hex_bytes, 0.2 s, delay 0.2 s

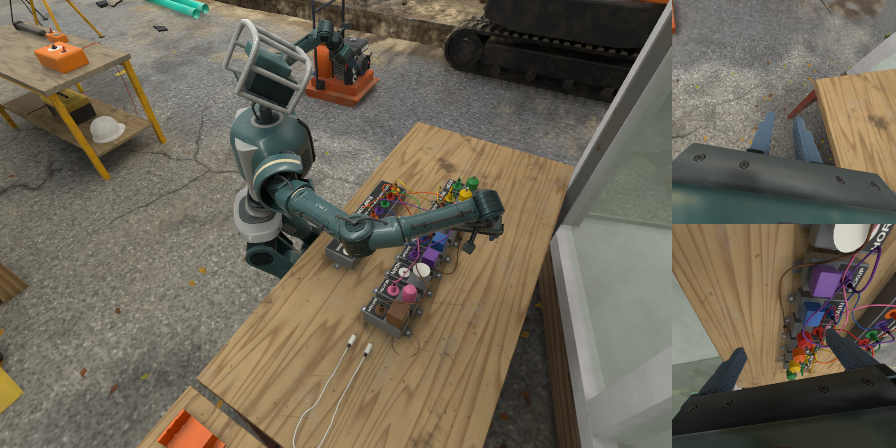R 342 789 668, 11 91 39, -97 1 24, 110. L 43 682 1524, 51 79 35, 57 -1 -82, 27. Base. Camera 988, -3 74 67, 100 4 0

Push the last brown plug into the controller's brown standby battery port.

80F7FD8067E58098115D1800800800800800800C24800800800
